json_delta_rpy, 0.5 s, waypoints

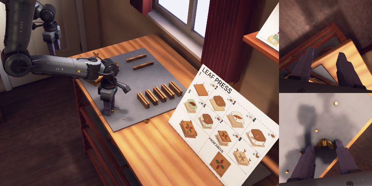R 245 -298 28, -7 -8 -99, -62 -77 11, 41. L 117 152 109, 0 0 -100, 65 76 0, 46. Base. Camera -77 -1310 1024, 32 69 -65, 91 -42 1

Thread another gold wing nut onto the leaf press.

{"right": {"position": {"x": 0.0, "y": 0.0, "z": -6.0}, "rotation": {"roll": -0.1, "pitch": -0.2, "yaw": 0.0}, "grip": 0.41}, "left": {"position": {"x": 0.7, "y": 0.2, "z": 0.2}}, "base": {"forward": -0.5, "left": 0.2, "turn_left": 0.0}}
